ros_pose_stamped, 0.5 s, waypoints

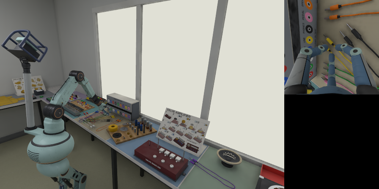R 555 -143 74, 38 -48 -79, -50 61 -61, 23, tips 0 -19 146, 17 10 147, -16 10 147. Base. Camera -872 -1080 857, 89 33 -31, 35 -94 2
pose: {position: {x: 0.5555, y: -0.1430, z: 0.0739}, orientation: {x: -0.313, y: 0.893, z: -0.307, w: 0.102}}
gripper: {position: 0.0228}
thumb: {thumb_x: 0.0000, thumb_y: -0.0194, thumb_z: 0.1464}
index: {index_x: 0.0170, index_y: 0.0100, index_z: 0.1465}
middle: {middle_x: -0.0164, middle_y: 0.0098, middle_z: 0.1466}
base: {forward: 0.0000, left: 0.0000, turn_left: 0.000}

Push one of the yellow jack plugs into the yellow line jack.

pose: {position: {x: 0.5845, y: -0.1608, z: 0.0320}, orientation: {x: -0.284, y: 0.903, z: -0.307, w: 0.096}}
gripper: {position: 0.0237}
thumb: {thumb_x: 0.0000, thumb_y: -0.0196, thumb_z: 0.1465}
index: {index_x: 0.0175, index_y: 0.0104, index_z: 0.1467}
middle: {middle_x: -0.0169, middle_y: 0.0103, middle_z: 0.1468}
base: {forward: 0.0000, left: -0.0002, turn_left: 0.000}
